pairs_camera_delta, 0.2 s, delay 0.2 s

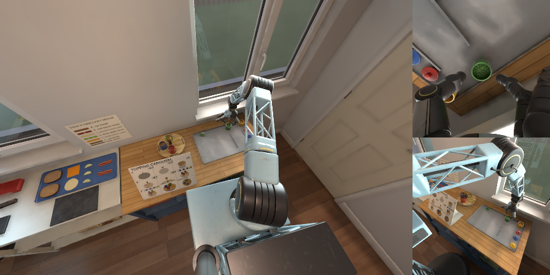R 222 -144 1389, 0 56 83, -93 -30 21, 65, tips 0 -45 176, 30 123 158, 0 43 178, -30 121 160. Base. Camera 1168, 0 -56 -83

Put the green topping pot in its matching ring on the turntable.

position x=-1 y=-1 z=+5 rotation rx=+0.0 ry=+1.2 rz=+1.0 grip=+1 thumb thumb_x=+0 thumb_y=-1 thumb_z=+0 index index_x=+0 index_y=+2 index_z=-2 middle middle_x=+0 middle_y=+0 middle_z=+0 ring ring_x=+0 ring_y=+8 ring_z=-6 | base forward=+0 left=+0 turn_left=+0.0
